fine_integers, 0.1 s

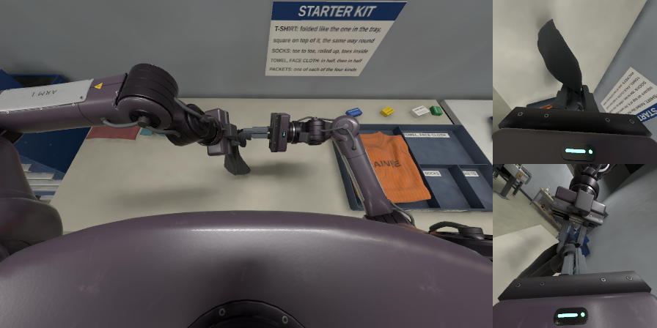R 426 -2 314, -3 100 3, 63 -1 77, 2. L 419 34 298, 45 -38 -81, 89 10 45, 26. Base. Head 0 63. Camera 119 0 713, 45 0 -89, 0 -100 0
42640,-220,31351,-6127,-17916,-18329,242,41938,3433,29794,17752,17764,710,2601,0,0,0,-10,10998

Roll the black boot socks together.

42529,-178,30904,-6143,-17924,-18344,0,41774,3447,29406,17766,17749,718,2548,0,0,0,7,10994
